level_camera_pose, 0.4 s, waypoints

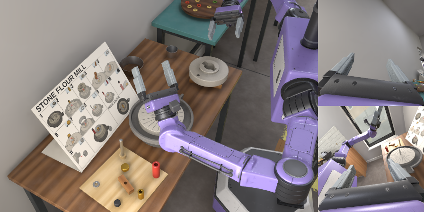R 242 727 1061, -27 28 -92, -87 35 36, 94. L -21 646 768, -31 -61 73, 84 19 51, 94. Camera 1065, 0 72 69, 100 0 0
R561682515473528408413535536094 L495662442469439573584519551094

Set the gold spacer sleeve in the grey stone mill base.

L466696423414485549551477583094
